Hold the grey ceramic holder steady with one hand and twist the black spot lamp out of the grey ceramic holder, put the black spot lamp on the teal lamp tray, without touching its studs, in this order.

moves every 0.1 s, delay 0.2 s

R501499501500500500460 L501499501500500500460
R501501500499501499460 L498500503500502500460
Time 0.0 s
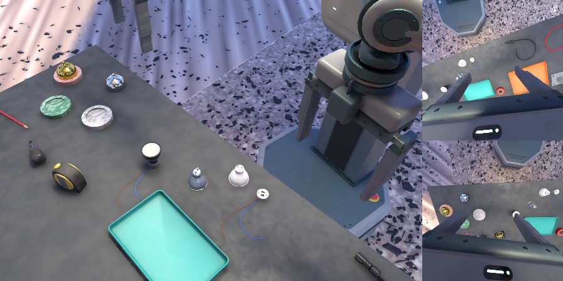C549 R454620435500600500555500417128e465566518 L545616338500600500555500417128e626562315

R502503499499504497460 L494503505500505501463
R503509497497508494460 L485507511501512502500
R505515495495513490466 L476512516502520502500
R507522492493519486500 L467517523502528503500
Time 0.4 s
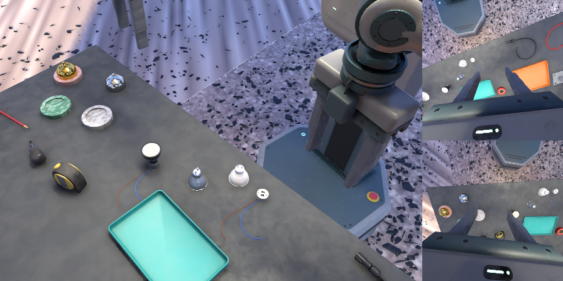C549 R454621434502600499553498415072e465567518 L544617339500600500553500415074e626562315

R508527490491523483500 L459521528503533504500
R509531488490526480500 L454522531503537505500e455512505
R509532487489528479500 L452523533503539505500e452513507
R509531485489529478500 L452524533503540505500e450515509
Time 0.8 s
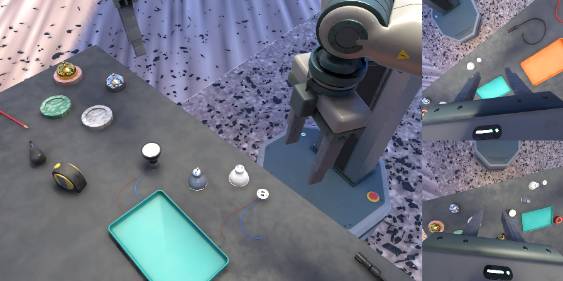C549 R456628431516598490533485407053e463573520 L533622346497600504524504403074e617564316

R509531485489529478500 L452524534504541505500e450519510
R508530484489529478500 L451524534504541505500e450521512
R508530484489529479500 L452524533504541505500e449521515
R507530485489528479500 L452524533503540506500
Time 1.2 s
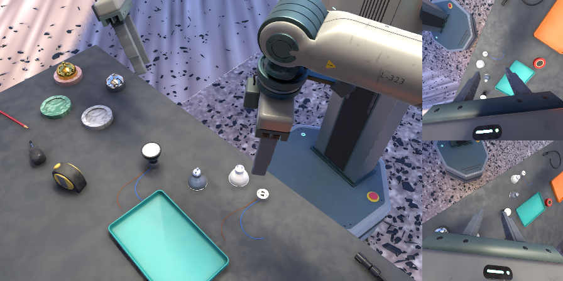C549 R459639426533590470497470405053e462584526 L518630357496599510479508403074e602569318

R506530485489528478500 L452524533503540506500
R505530485489529478500 L453524533503540506500
R505529485489529478500e507536526 L453524533504540505500
R504529485489529478500e508535524 L455524532504539505500
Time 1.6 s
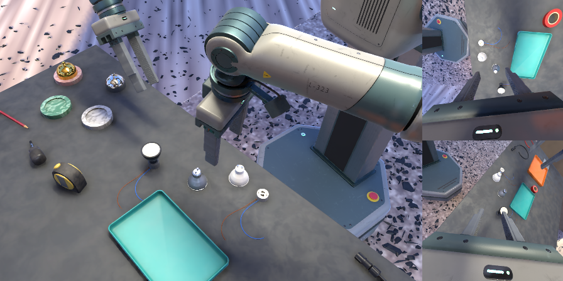C549 R461649421540576449460464416053e462596535 L502638367496599515438510422074e585575324

R503530486489529479500 L456525531504539505500
R503530486489529479500 L457525530503538506500
R502530486489529479500 L457526530503538506500
R501530487489529478500 L458527529503539506500e453521544
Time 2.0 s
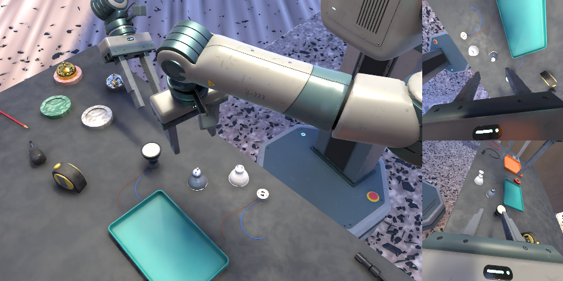C549 R461659416536559428428469438053e465607543 L487647378500598521410510457074e569583333

R500530488489529478500 L458529529503539506500
R500529489490528479500 L460528527503537505500
R500526491491525482500 L464527524503534505500
R500521493492521485500 L471522519502528504500
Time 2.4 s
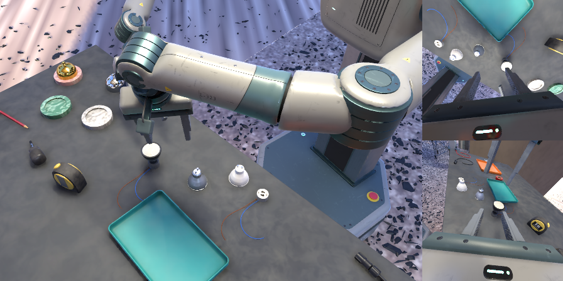C549 R461671411520540411405486472053e470622551 L471657389506597525400505505074e550592351

R500515495494515489500 L480516514501521504500
R501509497496510494500 L488509508500513503500
R501503498498505497500
L499501500
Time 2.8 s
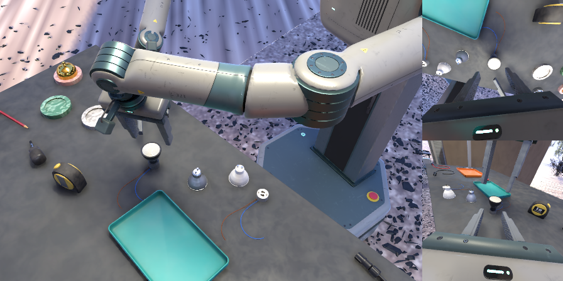C549 R460676409508532406400499491053e473629553 L463663394509596525405501530074e542597362

L501500500
hold
hold
hold
hold
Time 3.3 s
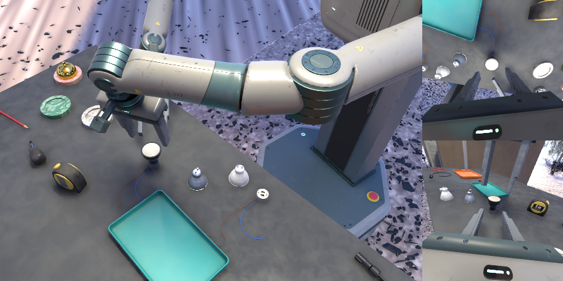C549 R461677409506531405400500494053e474631553 L462664395509597524406500534074e541597365

R502498499 L503498500
R503497499 L504498500
hold
L503498499
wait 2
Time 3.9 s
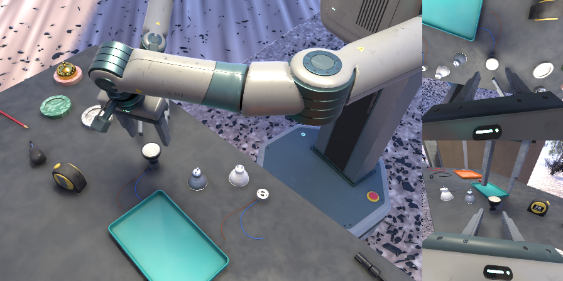C549 R461677409506531405400500494053e474631553 L462664395509597524406500533074e541597364

hold
R501502495 L502500500
R502505489 L502502500
R502511480 L501505500
R503515472 L501508499
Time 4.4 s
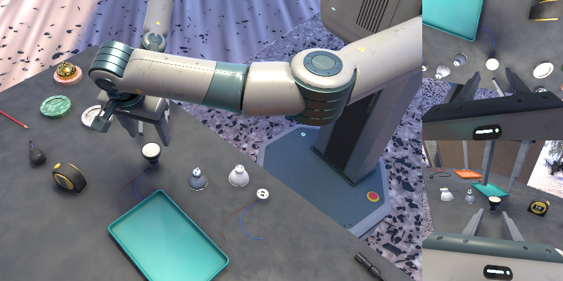C549 R461677409506531405400500494053e474631553 L462664394509597524406500533074e541597364

R502516469 L501511499
R503513468 L502513499
R503510472 L502513499
R503507475 L502512499
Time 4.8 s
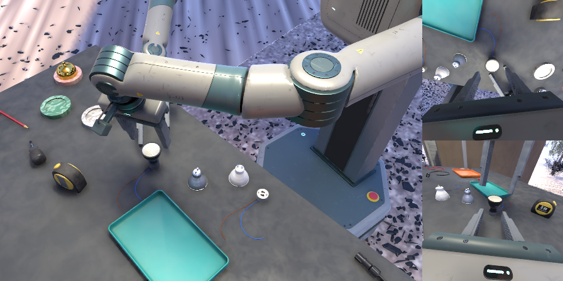C549 R461681401506531405400500494053e473635545 L462666394509597524406500533074e541599364

R503504481 L501509499
R502502486 L501506500
L501503500
L502501500
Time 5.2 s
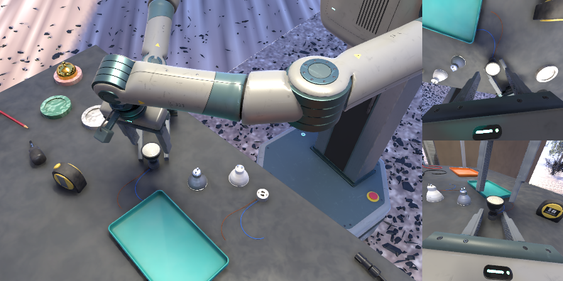C549 R462684393506531405400500494053e472638537 L462670394509597524406500533074e541601364

R501499499
hold
hold
R501499500500500500460 L502501500500500500492
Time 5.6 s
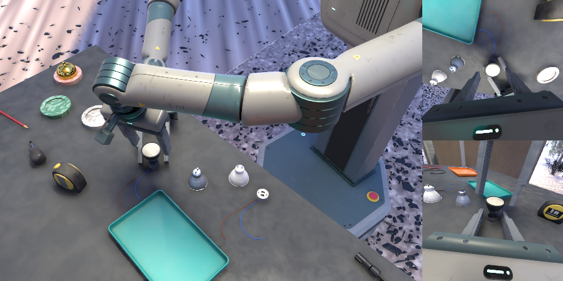C549 R462685391506531405400500494053e471638535 L462671394509597524406500533074e541602365

R501499500500500500460 L502505500
R502499500500500500460 L502510500
R502499500500500500490 L501513500e497507507
R502499500500500500490 L501513500e497507507
R501499500500500501490 L501511500e498505506
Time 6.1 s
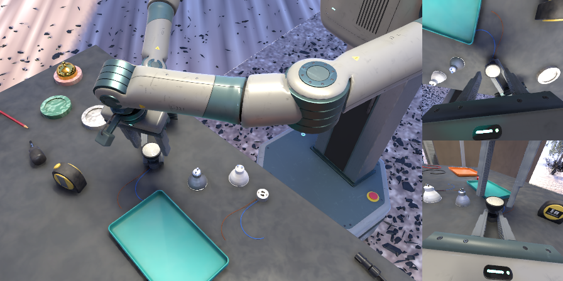C549 R462685391506531405400500494027e471638535 L462673394509597524406500533066e541603365

hold
hold
hold
hold
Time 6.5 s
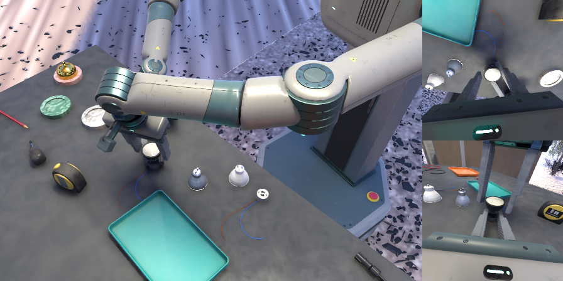C549 R462685391506531405400500494027e472638535 L462677394509597524406500533066e541604366

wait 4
R501499500
hold
L502499500
hold
hold
L502499500500500500460
L502499500500500500460
L502499500500500500460
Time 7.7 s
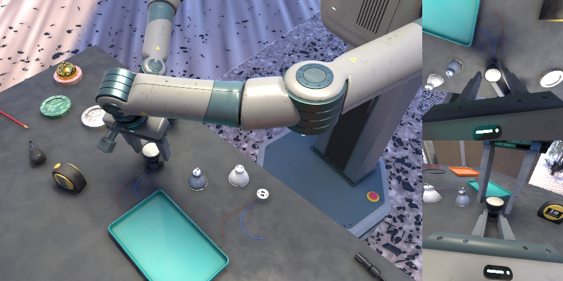C549 R462685391506531405400500494027e472638535 L462677394509597524406500533066e541604366

L502499500500500500490
L502499500500500500490
L502499500500500500490
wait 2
L502499500500497500500
L502499500500492500500
L502499500500485500500
L502499500500480500500
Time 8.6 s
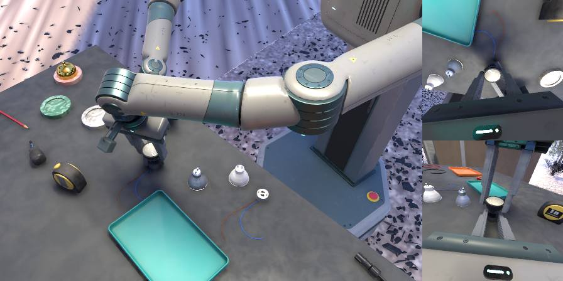C549 R462685391506531405400500493027e472638535 L462677394509597524406500533049e541604365

L501499500500477500500
L501499500501475500500
L501499500500474500500
L501499500500474500500e508498487
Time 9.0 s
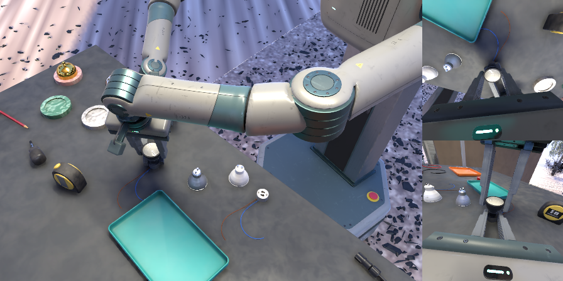C549 R462685391506531405400499493027e472638535 L462677394504597525401500515049e543605361

L501499500500475500500
L501499500500475500500
L501499500500475500500
L501499500500475500500
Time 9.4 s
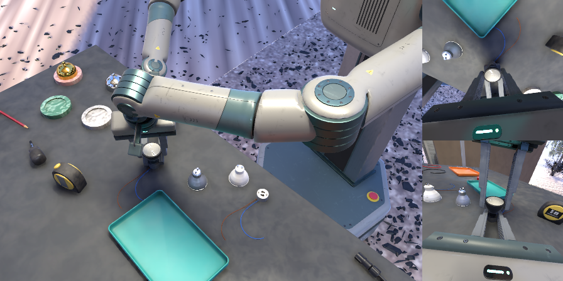C549 R462685391506531405400499494027e472638535 L462677394495597525402500482049e548604355

L501499499500475500500
L501499499500475500500
L501499499501476500500e504496494
L501499499500478500500
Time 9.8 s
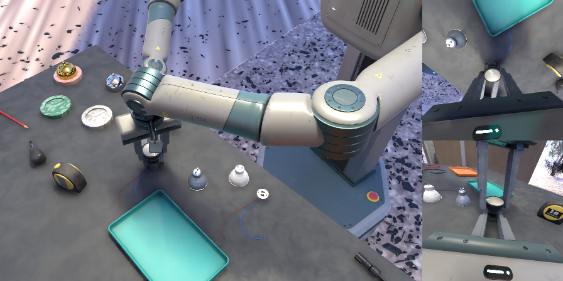C549 R462685391506530405400499494027e472639535 L461677394489597523409500459049e550604352

L502498499500483500500
L502496500
L502494500
L502491500
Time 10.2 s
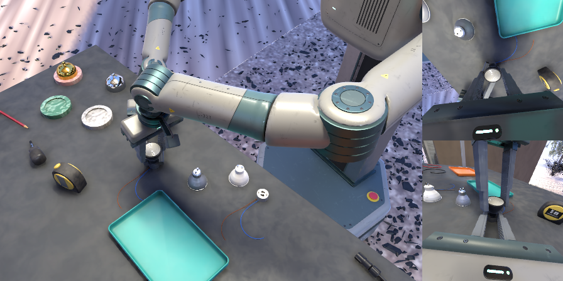C549 R462685391506531405400499493027e472638535 L461677394483597520422500437049e551602349

L502490500
L502491500
L501492500
L501495500
